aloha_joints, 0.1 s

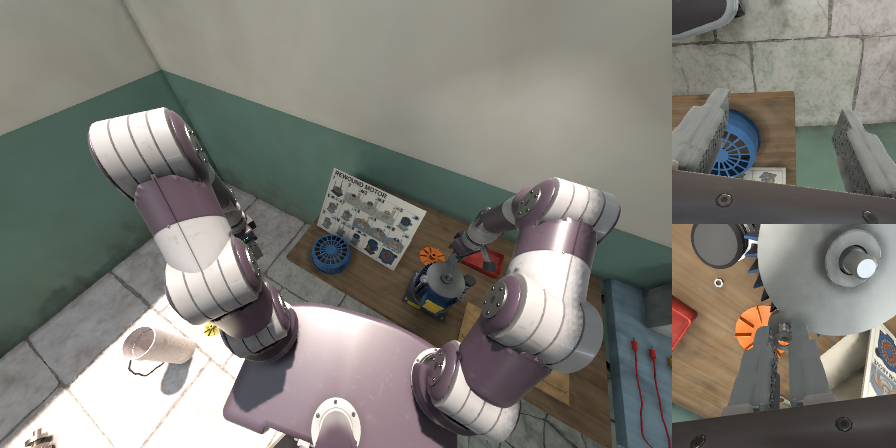R joints 14 32 30 89 0 29 -48, 455 -283 214, 1 0 -100, -57 82 0, 14. L joints 43 7 26 122 1 25 -71, 269 378 297, 1 0 -100, 47 88 0, 80. Torso joints 856. Base. Camera 11 20 921, 55 16 -82, 27 -96 0
[0.743, 0.117, 0.453, 2.132, 0.014, 0.433, -1.247, 0.85, 0.237, 0.559, 0.524, 1.549, 0.006, 0.500, -0.844, 0.15, 0.856, 0.000, 0.000, 0.000]

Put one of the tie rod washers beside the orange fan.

[0.741, 0.119, 0.453, 2.131, 0.014, 0.433, -1.245, 0.85, 0.221, 0.580, 0.494, 1.508, 0.005, 0.553, -0.827, 0.08, 0.856, 0.000, 0.000, 0.000]
